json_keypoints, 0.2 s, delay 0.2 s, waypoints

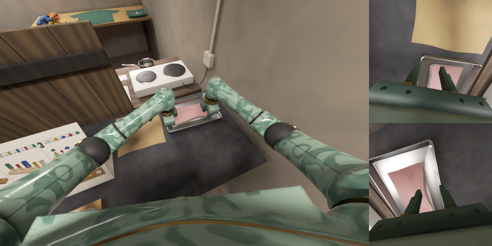R 549 -173 83, 12 4 -99, -97 -20 -13, 44. L 502 38 84, 12 2 -99, 97 19 12, 45. Base. Head -6 55. Camera 122 -7 627, 57 -6 -82, -10 -99 0
{"right": {"points": [534.2, -177.8, 202.1, 580.2, -166.9, 87.2, 517.6, -180.1, 79.0]}, "left": {"points": [487.4, 34.9, 202.8, 533.4, 43.7, 87.7, 470.4, 31.3, 79.8]}, "base": [0.0, 0.0, 0.000], "head": [-0.101, 0.964]}

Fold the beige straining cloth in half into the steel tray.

{"right": {"points": [543.4, -160.0, 202.7, 579.3, -151.8, 82.9, 508.5, -166.7, 82.5]}, "left": {"points": [497.7, 49.7, 203.2, 533.5, 56.5, 83.4, 463.1, 42.8, 83.1]}, "base": [0.3, 0.0, 0.000]}
